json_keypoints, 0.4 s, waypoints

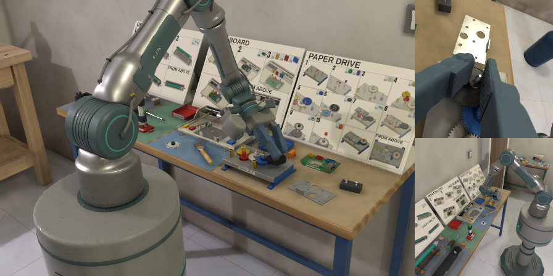R 383 -334 77, -52 -64 -56, -83 54 15, 14. Base. Camera -778 -559 741, 83 31 -46, 33 -94 -6
{"arm": {"points": [445.4, -256.6, 143.9, 396.7, -342.8, 74.1, 368.9, -324.7, 79.1]}, "base": [0.0, 0.0, 0.000]}

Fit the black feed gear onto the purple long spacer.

{"arm": {"points": [445.0, -256.0, 143.6, 402.3, -346.2, 72.6, 362.2, -319.9, 79.9]}}
